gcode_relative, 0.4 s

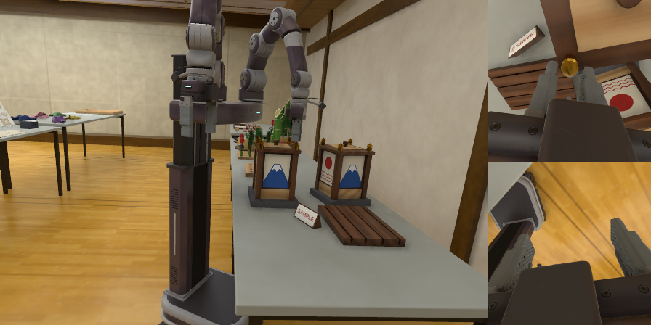R 239 -500 349, 0 0 -100, 0 -100 0, 94. L 348 8 289, 1 0 -100, -13 99 -1, 30. Base. Camera 687 -1143 443, -43 88 -22, 89 45 5

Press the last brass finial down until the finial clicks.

T2 G91 G1 X0.4 Y0.4 Z2.3 A0.0 B0.0 C0.0 S0.0
